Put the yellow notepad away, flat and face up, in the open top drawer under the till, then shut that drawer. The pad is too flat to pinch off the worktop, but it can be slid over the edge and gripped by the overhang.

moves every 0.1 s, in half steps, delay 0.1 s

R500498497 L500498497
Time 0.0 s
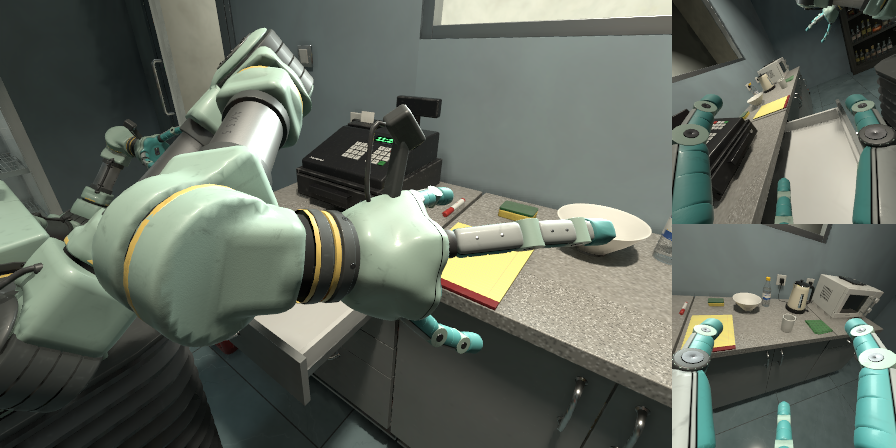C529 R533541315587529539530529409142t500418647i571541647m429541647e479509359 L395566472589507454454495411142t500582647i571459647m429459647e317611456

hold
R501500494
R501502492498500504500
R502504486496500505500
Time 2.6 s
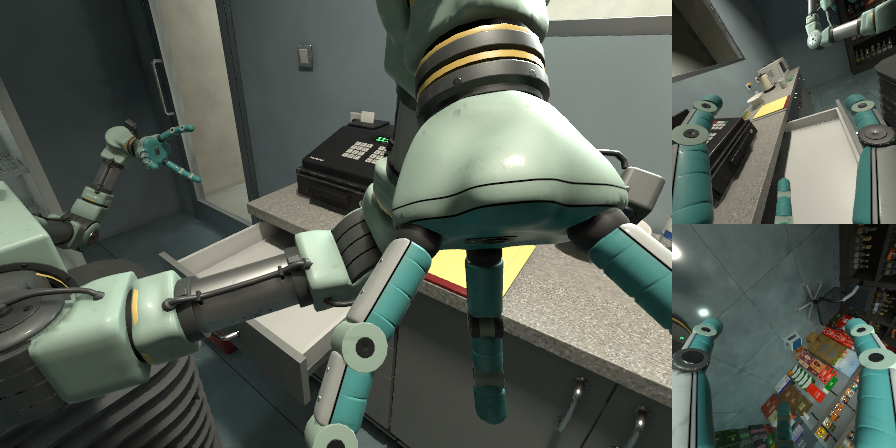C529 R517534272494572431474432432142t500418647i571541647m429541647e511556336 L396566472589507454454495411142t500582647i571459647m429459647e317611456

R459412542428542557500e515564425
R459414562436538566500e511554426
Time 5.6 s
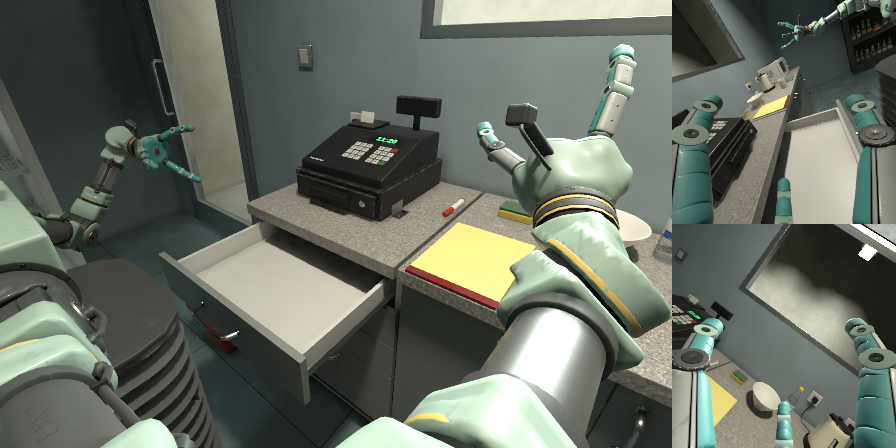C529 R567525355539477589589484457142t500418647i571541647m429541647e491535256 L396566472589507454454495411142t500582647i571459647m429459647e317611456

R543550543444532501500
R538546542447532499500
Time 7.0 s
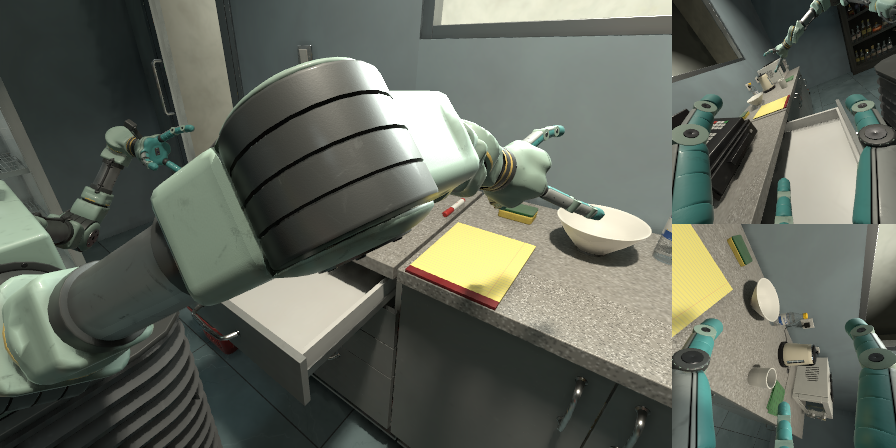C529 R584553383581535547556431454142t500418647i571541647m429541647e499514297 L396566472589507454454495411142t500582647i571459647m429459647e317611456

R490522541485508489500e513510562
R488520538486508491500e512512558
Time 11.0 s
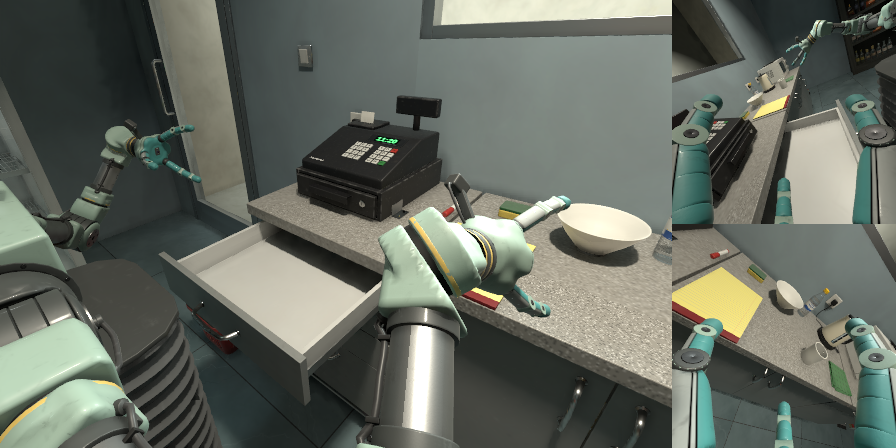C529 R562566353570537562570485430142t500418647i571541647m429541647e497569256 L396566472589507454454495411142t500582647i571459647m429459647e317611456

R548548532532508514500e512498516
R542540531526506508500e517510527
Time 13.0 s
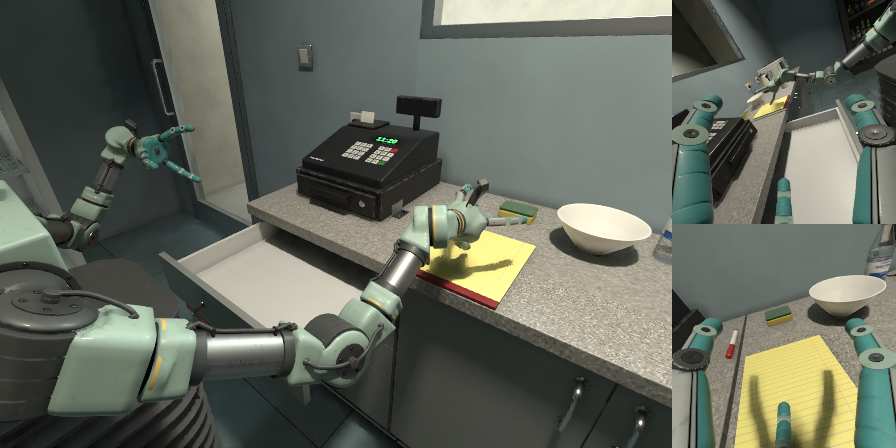C529 R583594433570529565533567434142t500418647i571541647m429541647e496606347 L396566472589507454454495411142t500582647i571459647m429459647e317611456

R480500613510504520500
R481498597510504517500
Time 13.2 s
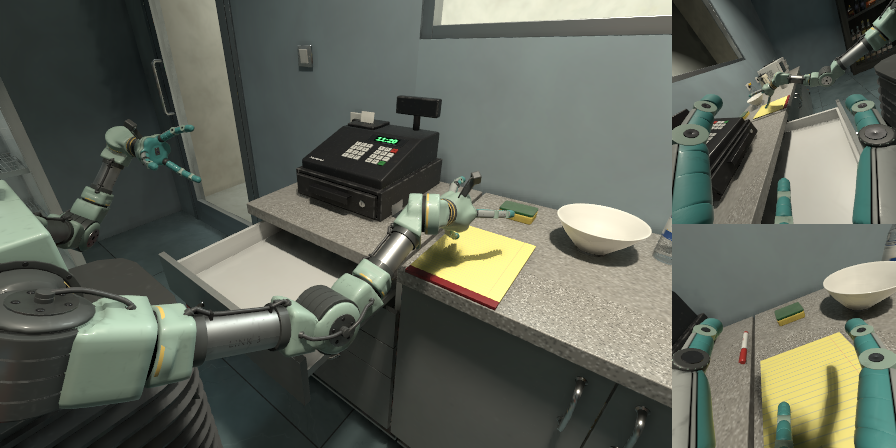C529 R582594445569532565527572436142t500418647i571541647m429541647e493600358 L395566472589507454454495411142t500582647i571459647m429459647e317611456

R487498584509504516500
R488498558
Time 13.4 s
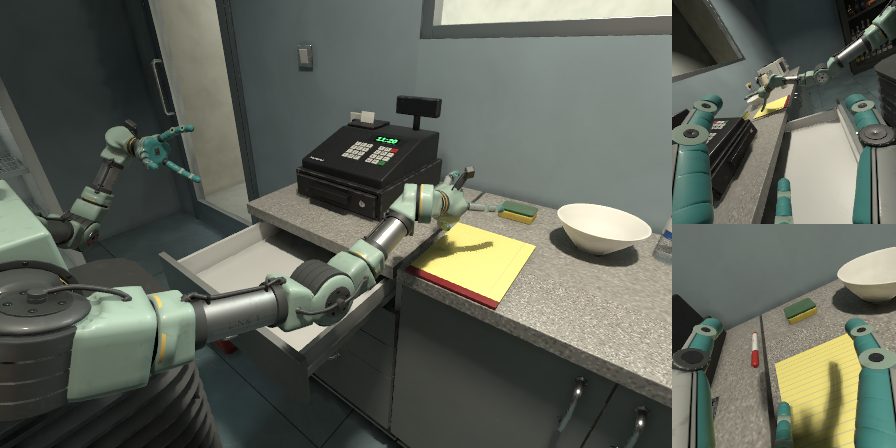C529 R580595454568533565523575438142t500418647i571541647m429541647e491592365 L395566472589507454454495411142t500582647i571459647m429459647e317611456

R491496529504502505500
hold
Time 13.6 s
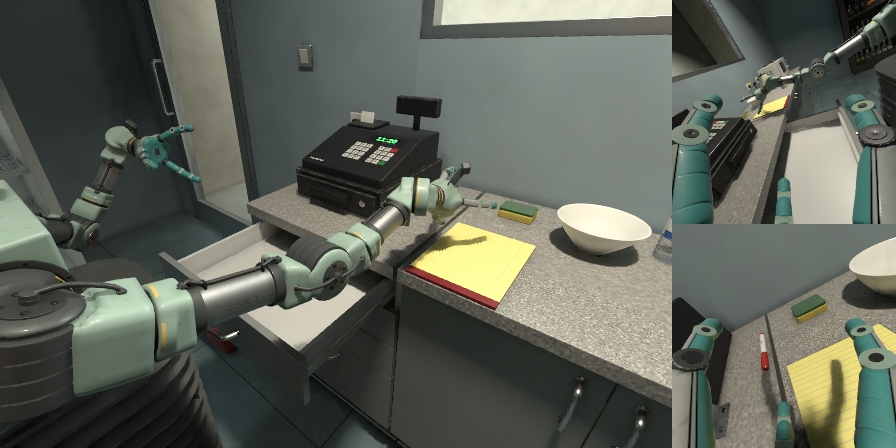C529 R579595460567534565520577439142t500418647i571541647m429541647e490583371 L395566472589507454454495411142t500582647i571459647m429459647e317611456

hold
R499498491501500502500
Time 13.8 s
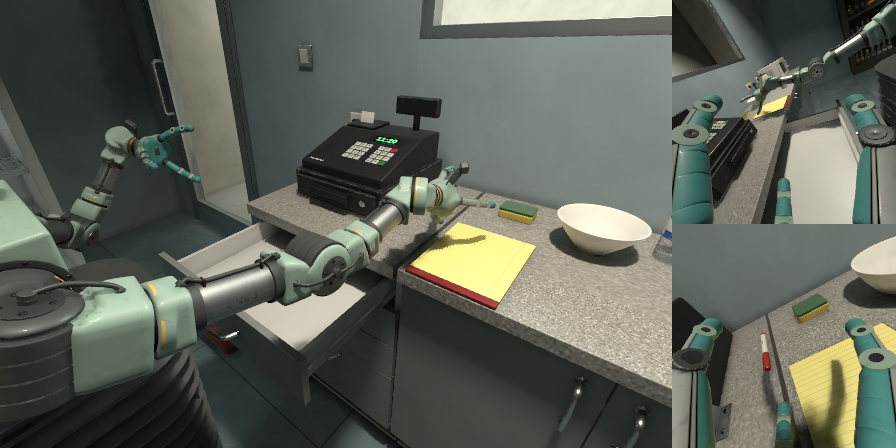C529 R579595460568534565520577439142t500418647i571541647m429541647e489582371 L395566472589507454454495411142t500582647i571459647m429459647e317611456

hold
hold
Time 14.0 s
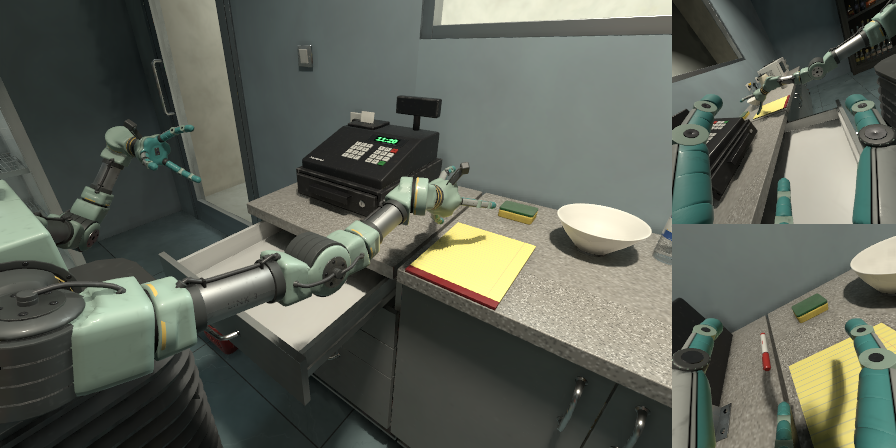C529 R579595460567534565520577439142t500418647i571541647m429541647e489582371 L395566472589507454454495411142t500582647i571459647m429459647e317611456

R496496495
hold
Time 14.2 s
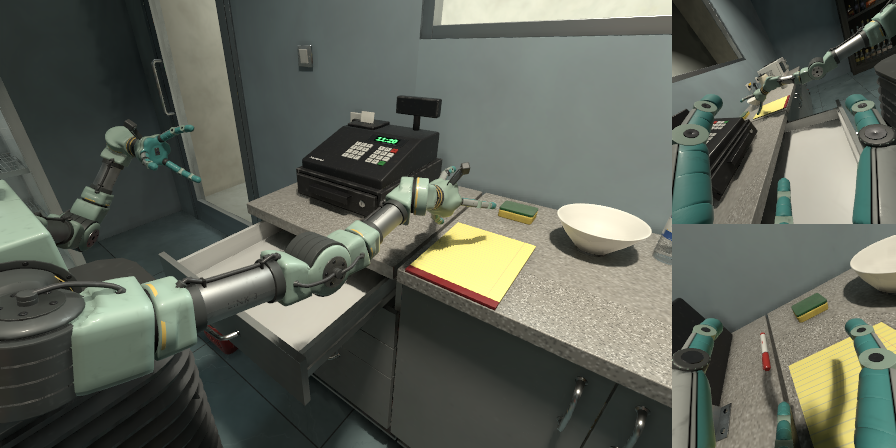C529 R579595460567534565519577439142t500418647i571541647m429541647e489582371 L395566472589507454454495411142t500582647i571459647m429459647e317611456

R496502495
R495518496
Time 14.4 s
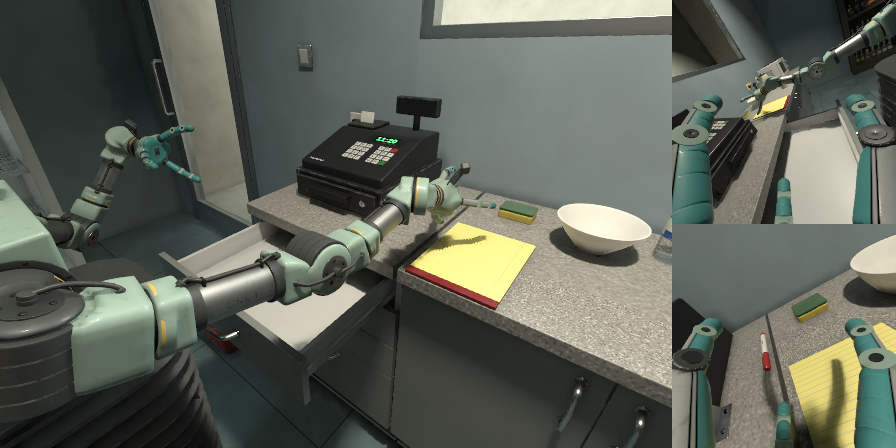C529 R579595460567534565519577439142t500418647i571541647m429541647e490581371 L395566472589507454454495411142t500582647i571459647m429459647e317611456

R495536496
R496544495
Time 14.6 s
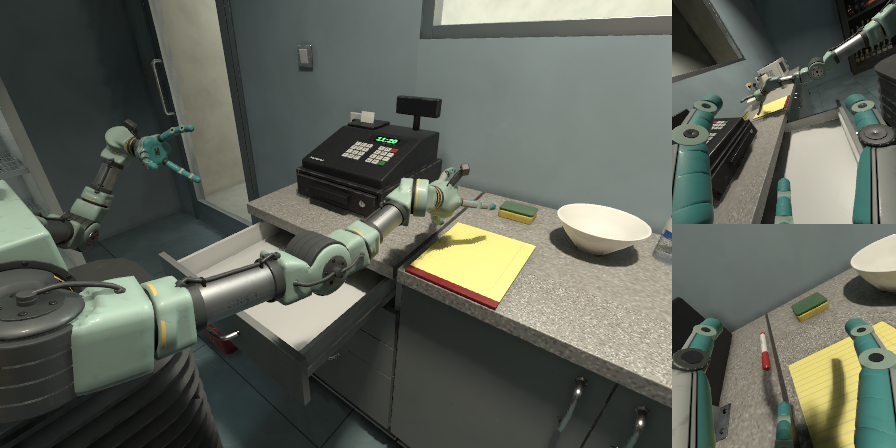C529 R579597460567534565519577439142t500418647i571541647m429541647e489581372 L395566472589507454454495411142t500582647i571459647m429459647e317611456

R499538491
R507522483
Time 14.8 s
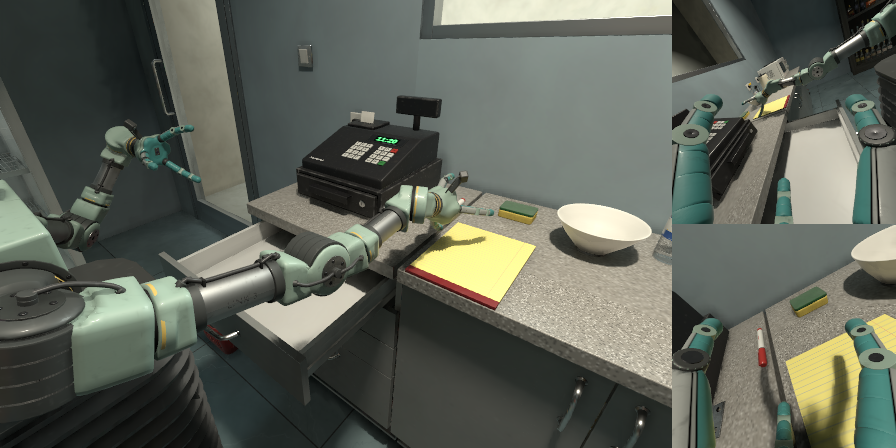C529 R579601460567535565519577439142t500418647i571541647m429541647e489582372 L395566472589507454454495411142t500582647i571459647m429459647e317611456

R513508471
R518498457500502500500
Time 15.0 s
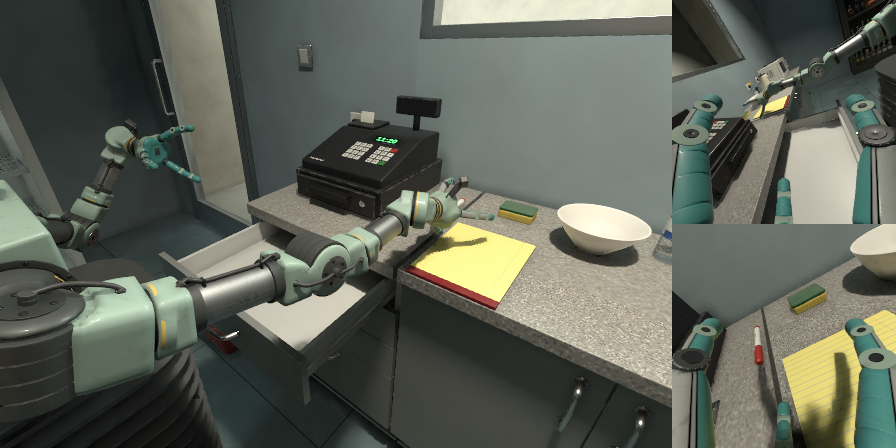C529 R580603460567534565519577439142t500418647i571541647m429540647e489582372 L395566472589507454454495411142t500582647i571459647m429459647e317611456

R516498447498502501500
R521498433497502502500
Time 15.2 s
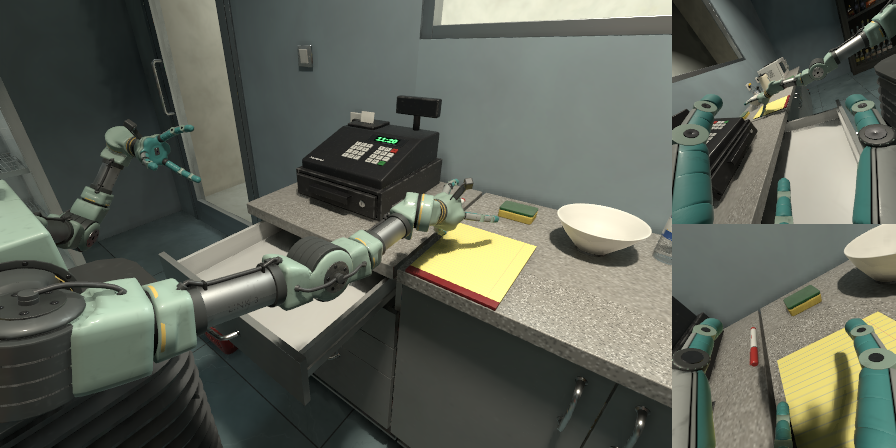C529 R582603456568535565519577439142t500418647i571541647m429539647e490583370 L395566472589507454454495411142t500582647i571459647m429459647e317611456

R522498425m500502500
R526496420497500502500m500503500
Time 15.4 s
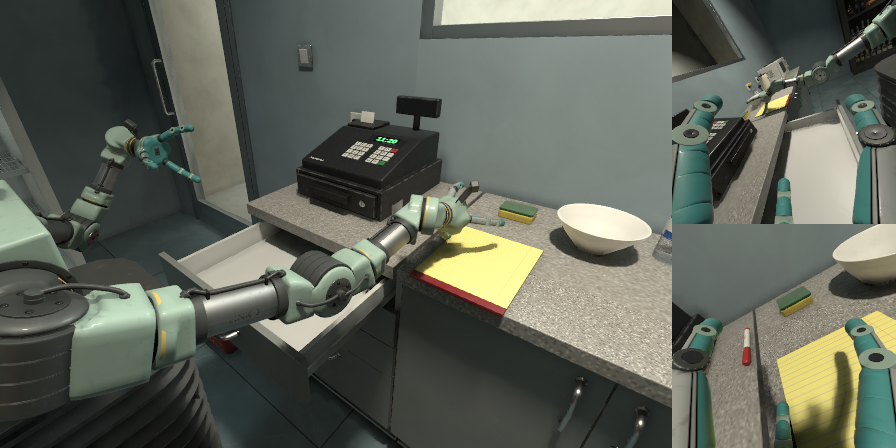C529 R584603451568536564518577438142t500418647i571541647m429539647e491589367 L395566472589507454454495411142t500582647i571459647m429459647e317611456

R523498426497502502500
R515498449
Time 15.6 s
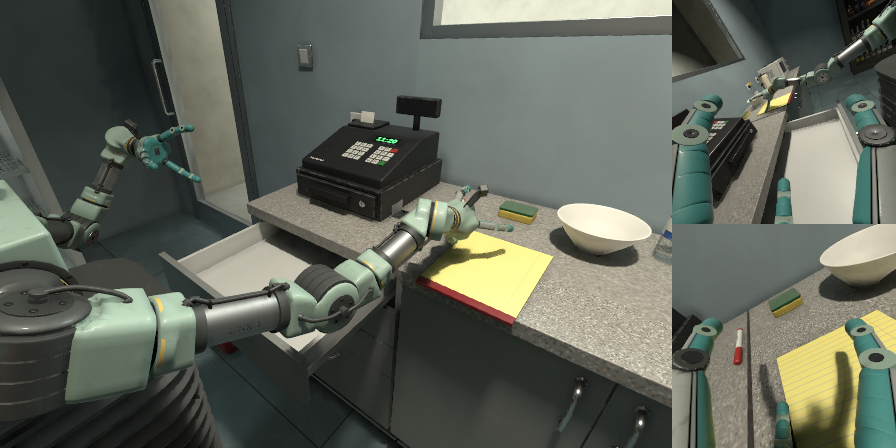C529 R586603444567537564517576438142t500418647i571541647m429539647e493593363 L395566472589507454454495411142t500582647i571459647m429459647e317611456

R505498476498500501500m501503499e509500486
R500498493
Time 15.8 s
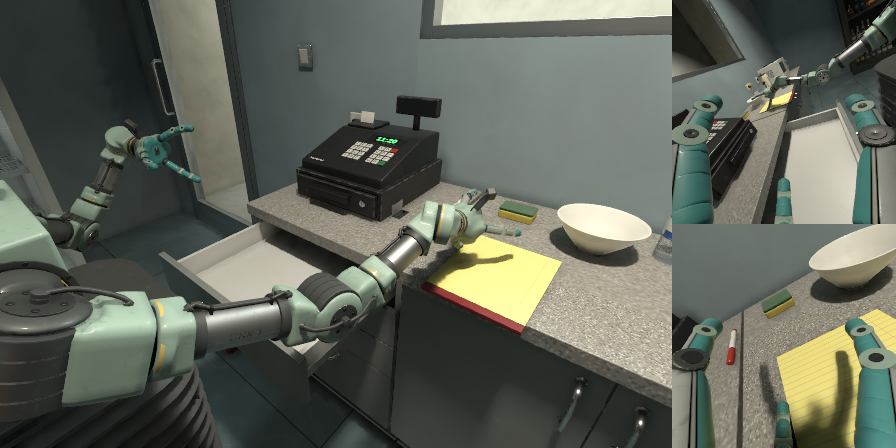C529 R588603440568538563516576437142t500418647i571541647m429540647e494596360 L395566472589507454454495411142t500582647i571459647m429459647e317611456

Rm500504498
hold
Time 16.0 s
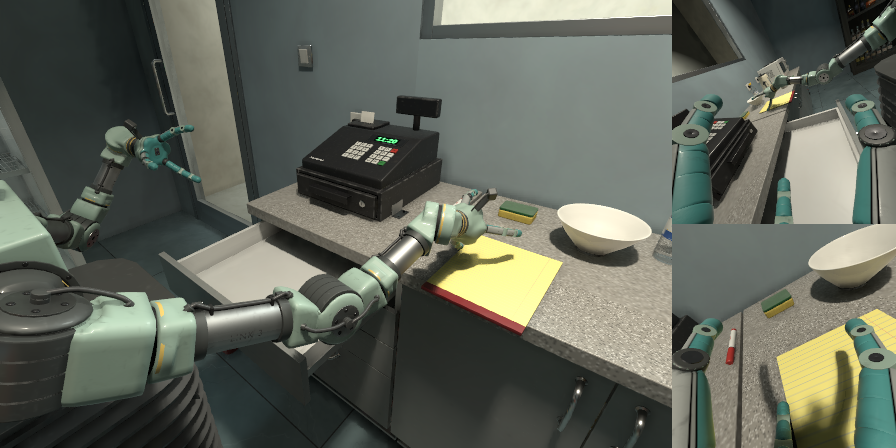C529 R588603440567538563516576437142t500418647i571541647m429540647e494596359 L395566472589507454454495411142t500582647i571459647m429459647e317611456

Rm500504499
R500498490
R508498470498500501500
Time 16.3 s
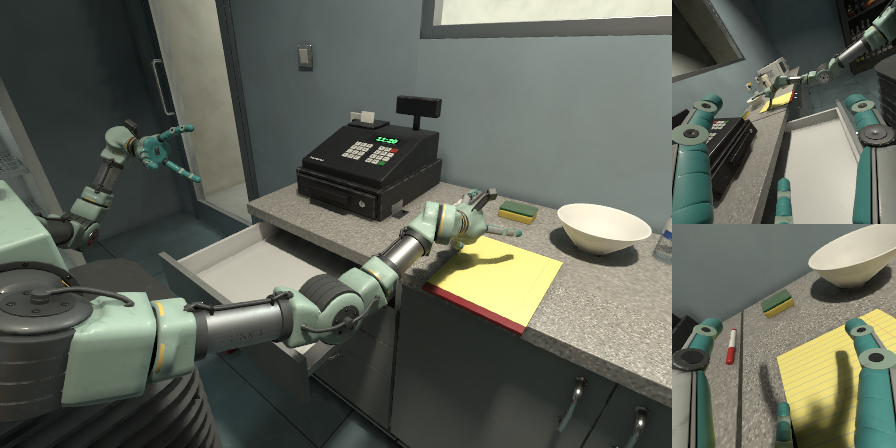C529 R588603440567538563516576437142t500418647i571541647m429540646e494596359 L395566472589507454454495411142t500582647i571459647m429459647e317611456

R516498447497502502500
R527498424
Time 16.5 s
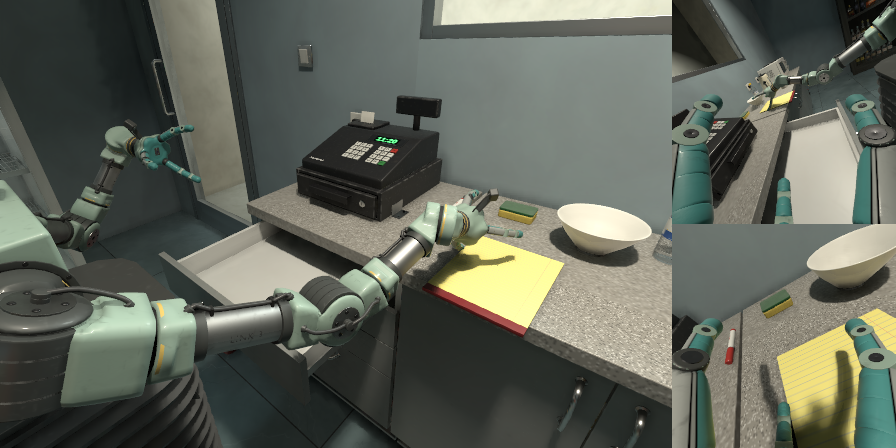C529 R589603438567538563516576437142t500418647i571541647m429541646e495596358 L395566472589507454454495411142t500582647i571459647m429459647e317611456

R531500413497502502500
R534500407495500504500m499503500
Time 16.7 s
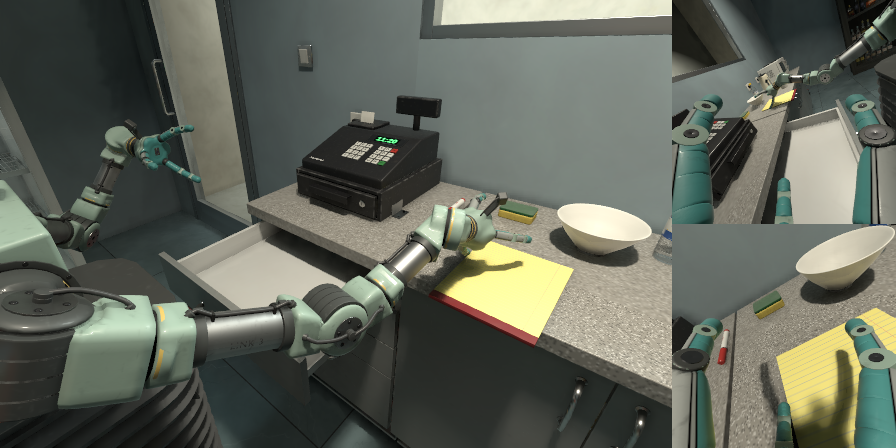C529 R591603431568539562515576436142t500418647i571541647m429541646e496598355 L395566472589507454454495411142t500582647i571459647m429459647e317611456

R534500407495500504500
R532498408495502504500m499504499
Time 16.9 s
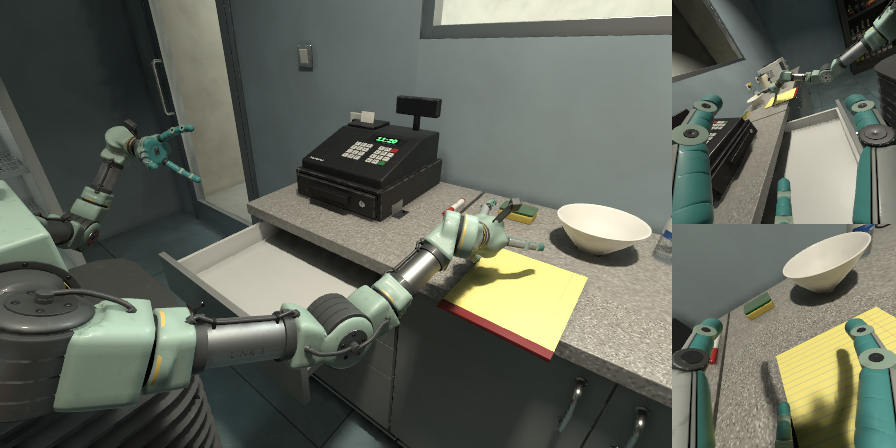C529 R594603424567541562514575435142t500418647i571541647m429540647e498599351 L395566472589507454454495411142t500582647i571459647m429459647e317611456

R531500413497502502500
R526500427497502502500e520496459
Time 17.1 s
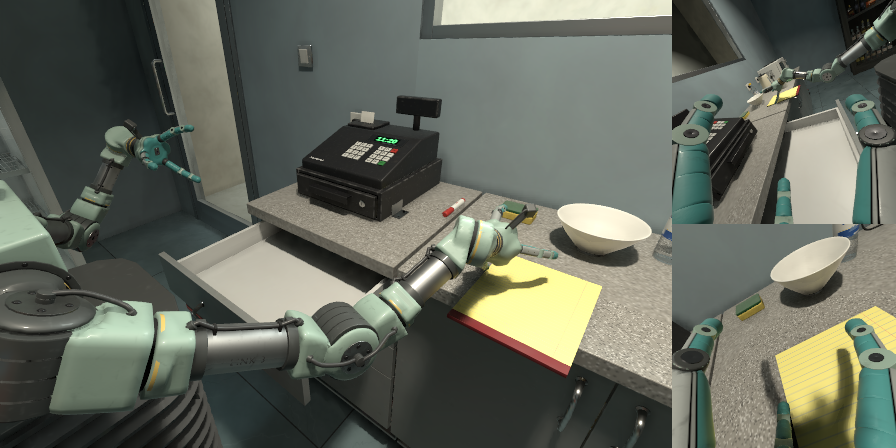C529 R597603416567542561512574434142t500418647i571541647m429541647e499600346 L395566472589507454454495411142t500582647i571459647m429459647e317611456

R519500444497500502500
R509498469
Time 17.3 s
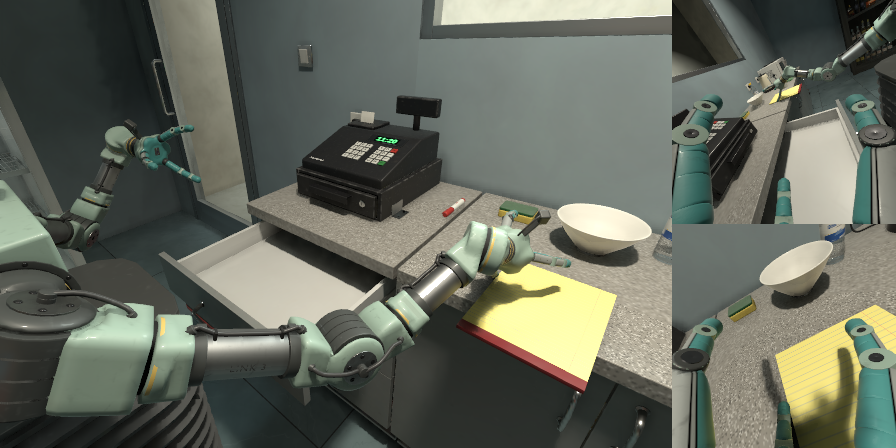C529 R600604410567543560511574434142t500418647i571541647m430540647e501601342 L395566472589507454454495411142t500582647i571459647m429459647e317611456

Rm498505499
Rm498505498
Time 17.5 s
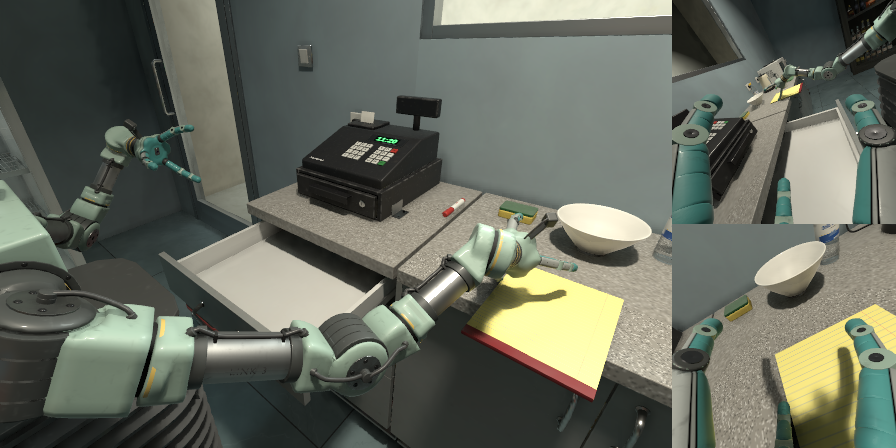C529 R600604407567544560511574433142t500418647i571541647m430540647e502600340 L395566472589507454454495411142t500582647i571459647m429459647e317611456

hold
hold
R494472499t500506500i495497500m504500499
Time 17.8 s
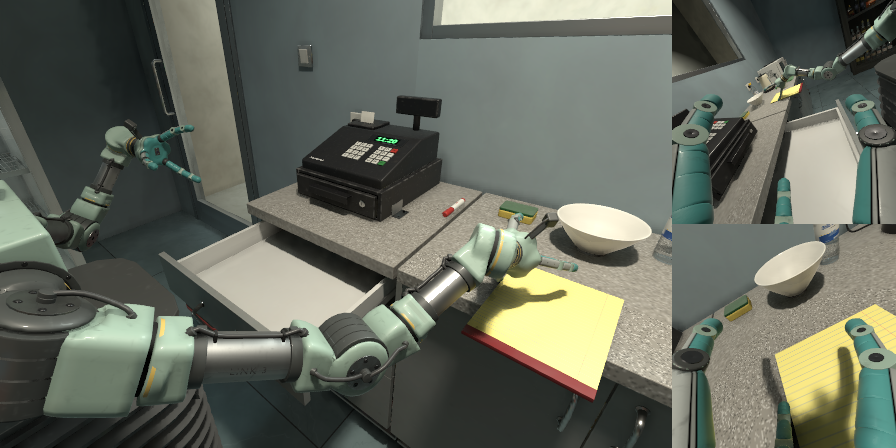C529 R600604407567544560511574433142t500418647i571541647m430540647e502600340 L395566472589507454454495411142t500582647i571459647m429459647e317611456

R487450492502500499500t500512500i490494500m510495500
R474454460513500501500t500512500i490494500m511494500
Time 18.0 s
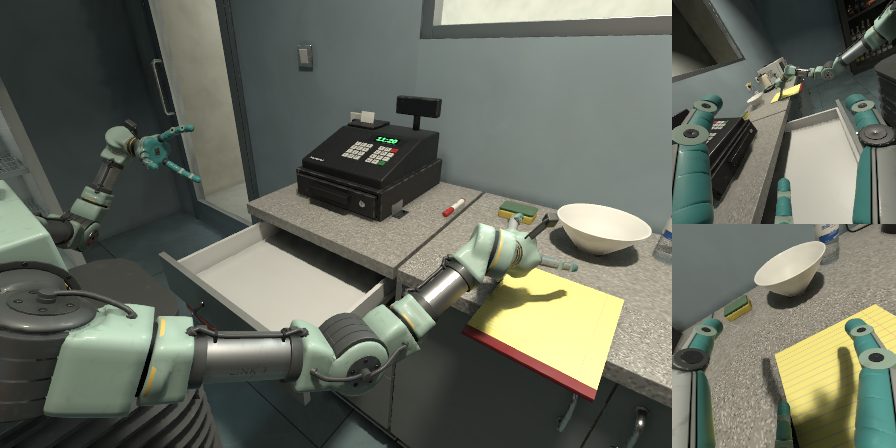C529 R600603407567545560511574433142t500419647i570540647m430541646e502600340 L396566472589507454454495411142t500582647i571459647m429459647e317611456

R458486422524502502500t500509499i491495499m510493500
R448516390532502504500t500506500i491495500m509494500
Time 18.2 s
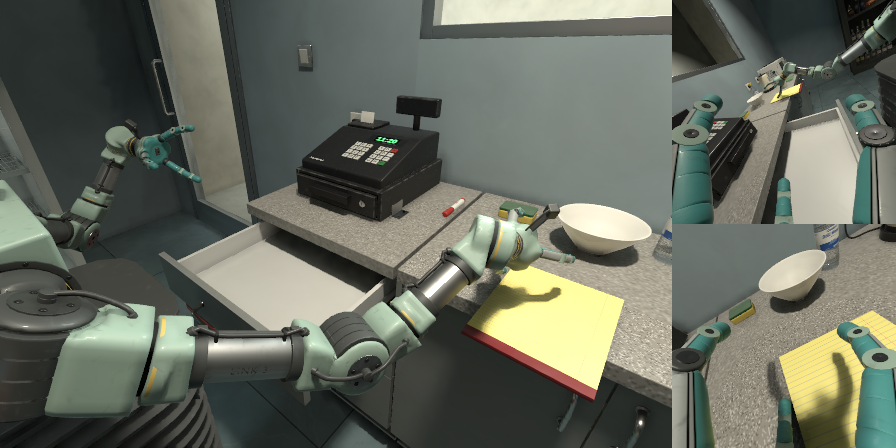C529 R599598406567543561511575435127t500429647i562536647m438537647e502600339 L396566472589507454454495411142t500582647i571459647m429459647e317611456

R444522382536502506500t500505500i490495500m510494500
R445522379536500506500t500505500i490494500m510494500e455594397
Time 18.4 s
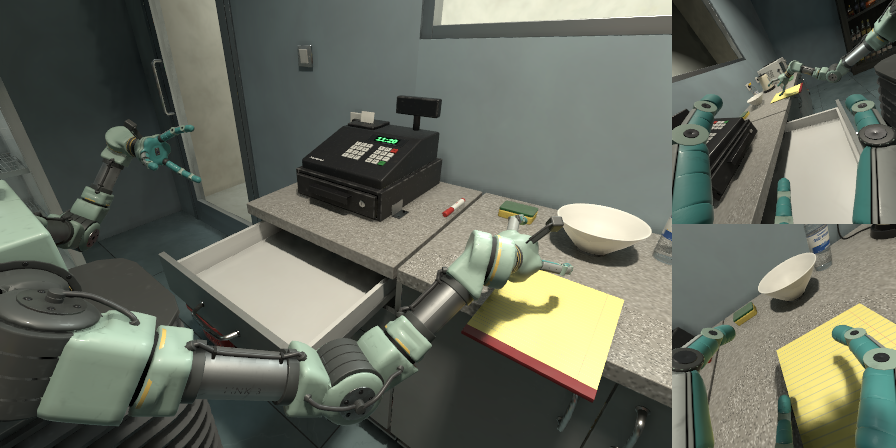C529 R594599397567538564510580441117t500433646i557533647m443533647e499610332 L395566472589507454454495411142t500582647i571459647m429459647e317611456

R446522381536500506500t500506500i490494500m510494500e451582398
R444524382536502506500t500508500i490494500m510494500e443576401
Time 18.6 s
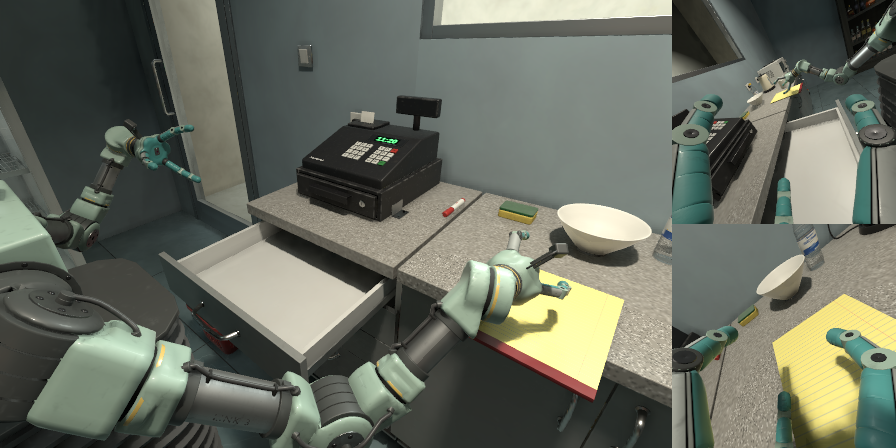C529 R590601387567532567508587451105t500436647i551530647m449530647e496619323 L395566472589507454454495411142t500582647i571459647m429459647e317611456

R446522384538502505500t500508500i490494500m510494500
R444524382538502505500t500509500i490494500m510494500
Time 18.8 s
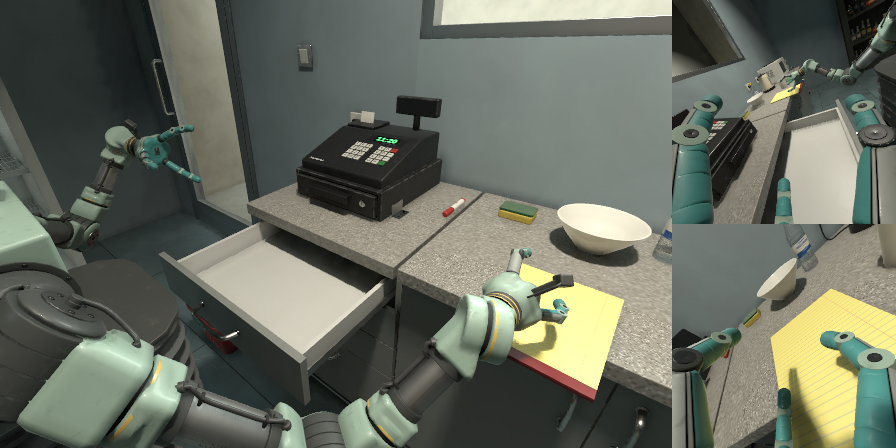C529 R585603376566526570506591460094t500440647i545526647m455526647e491626314 L396566472589507454454495411142t500582647i571459647m429459647e317611456

R446526384538502505500t500509500i490494500m510494500
R446534388535502504500t500509500i489494500m510494500
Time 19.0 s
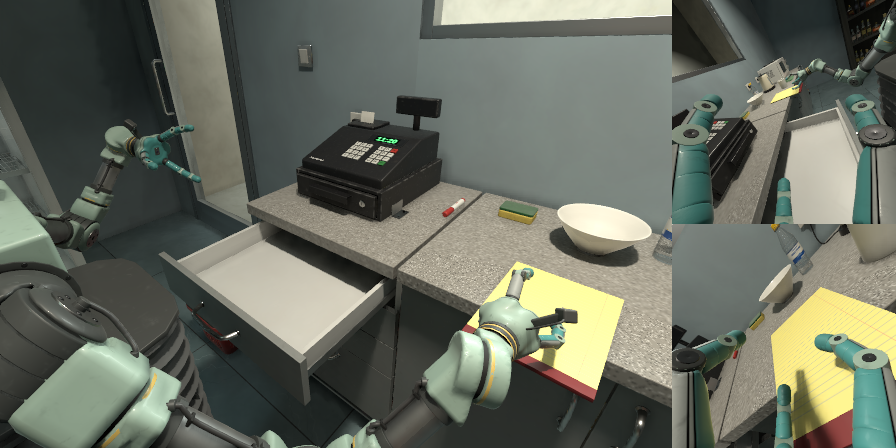C529 R580605366567519572504595470081t500445647i540523647m461523647e485631306 L396566472589507454454495411142t500582647i571459647m429459647e317611456

R448544397534502505500t500510500i491495500m509495500e417552447
R453564415530500503500t500512500i495497500m505497500e415550468
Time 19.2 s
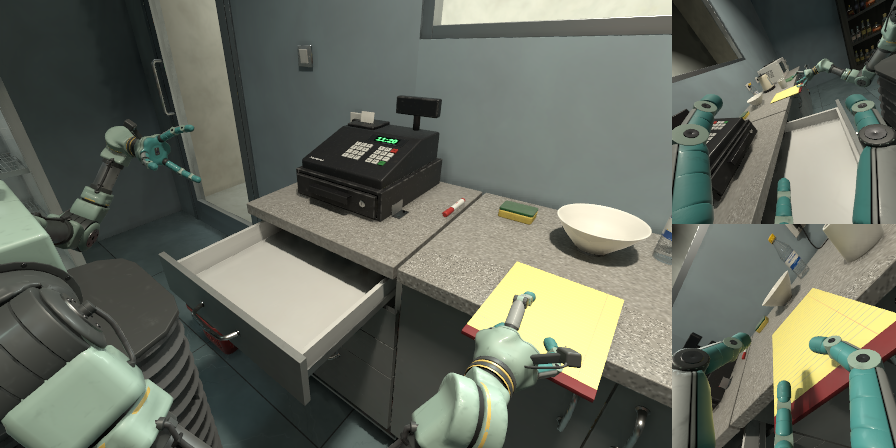C529 R576608356567512573503598481069t500451647i534519647m466520647e478636299 L396566472589507454454495411142t500582647i571459647m429459647e317611456

R464580440527500503500t500512500i497498500m503498500
R493576483518500502500t500502500i498499500m502499500
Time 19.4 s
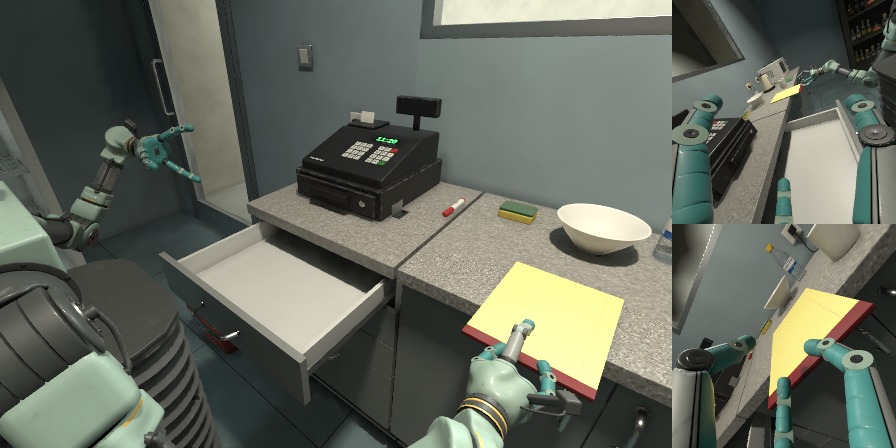C529 R571612348567506574501600490057t500458647i529517647m471517647e470641295 L396566472589507454454495411142t500582647i571459647m429459647e317611456

R522558524514502502500t500508498i487493496m513493496
R547528555t500504500i499500500m501500500
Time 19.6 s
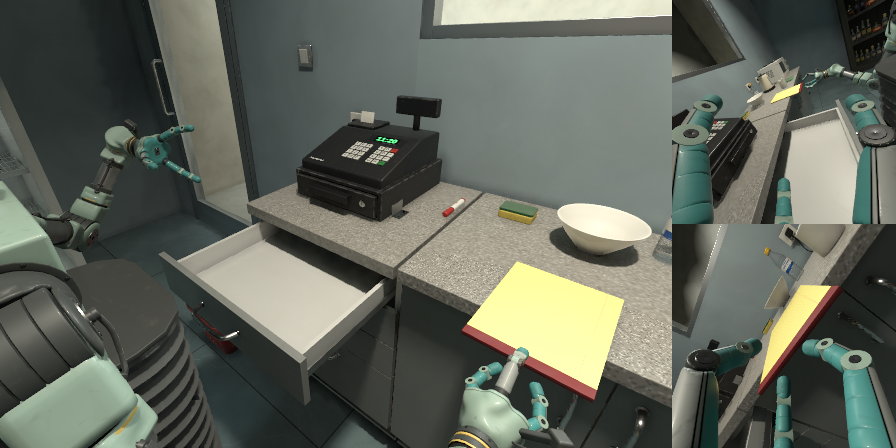C529 R569620345567502574500600497052t500463647i528516647m472516647e465644295 L396566472589507454454495411142t500582647i571459647m429459647e317611456

R559512568t500509498i491495497m509495497
R562498569t500501501i506503502m494503502e556472568
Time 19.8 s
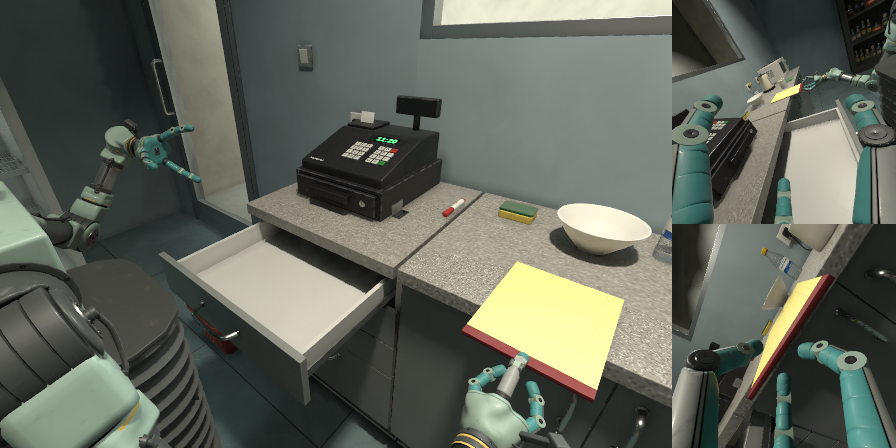C529 R573624349567500574500600500040t500467646i522513645m478513645e467644300 L396566472589507454454495411142t500582647i571459647m429459647e317611456

R560494565e555468566
R551492557
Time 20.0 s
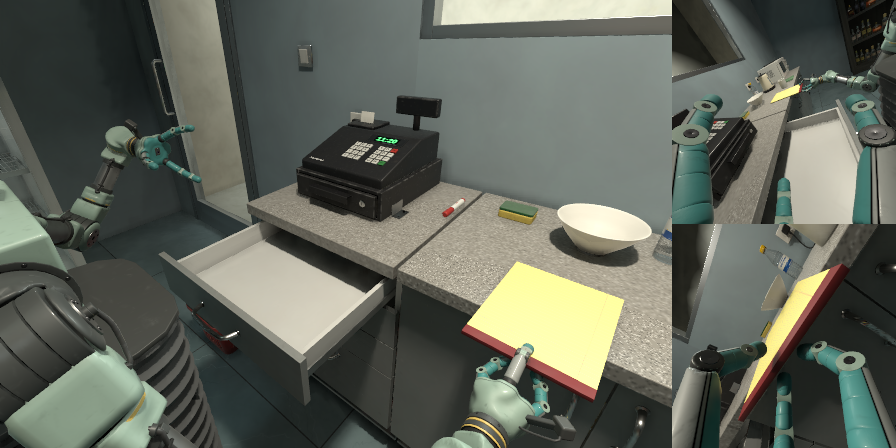C529 R579624355567500574500600500037t500470646i521513645m479513645e471642305 L396566472589507454454495411142t500582647i571459647m429459647e317611456

R541490547i503502500
R524490527
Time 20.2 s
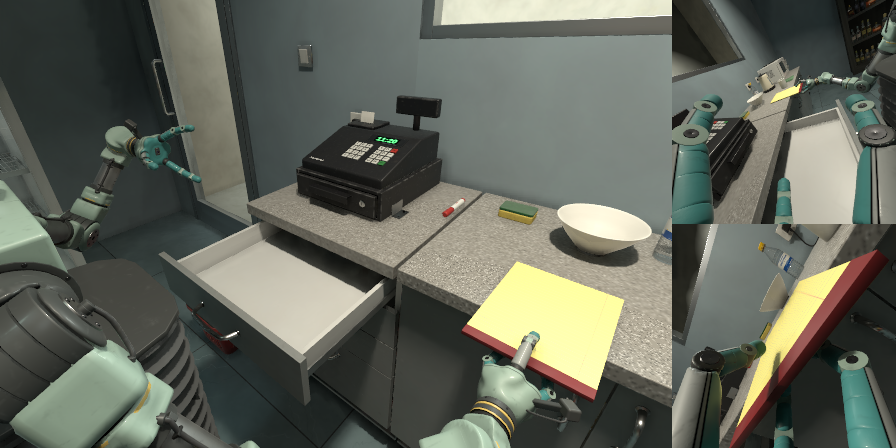C529 R584624361567500574500600500046t500468647i526515647m474515647e476639311 L396566472589507454454495411142t500582647i571459647m429459647e317611456

R511494512
hold
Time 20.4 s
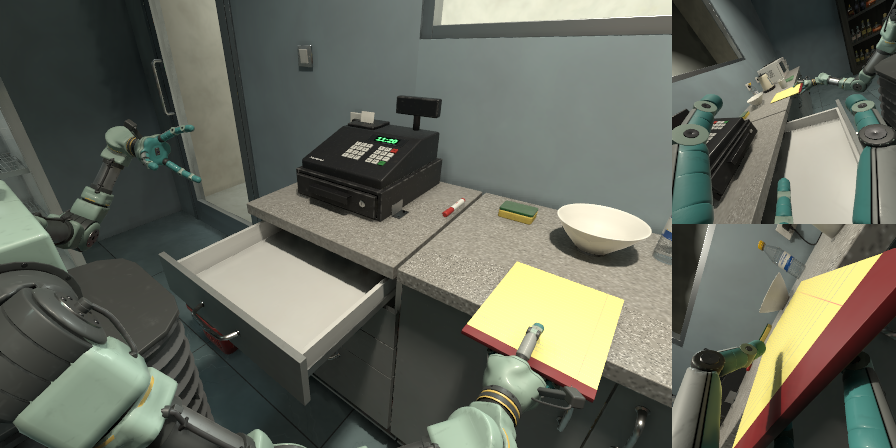C529 R587623365567500574500600500048t500468647i527516647m473516647e479637313 L396566472589507454454495411142t500582647i571459647m429459647e317611456

hold
hold
